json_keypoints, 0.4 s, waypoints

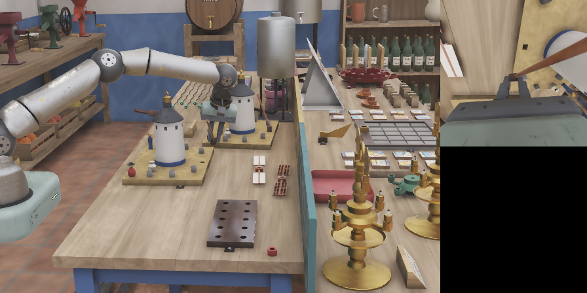R 582 412 86, -21 20 -96, -96 -22 16, 17. Base. Camera 795 -1416 647, -10 95 -31, 99 10 -3
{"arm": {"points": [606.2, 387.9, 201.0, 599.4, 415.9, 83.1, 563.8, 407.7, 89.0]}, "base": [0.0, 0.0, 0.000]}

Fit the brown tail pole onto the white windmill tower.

{"arm": {"points": [570.4, 409.7, 202.0, 568.6, 385.0, 84.1, 548.8, 383.3, 86.5]}, "base": [-0.1, 0.0, 0.000]}
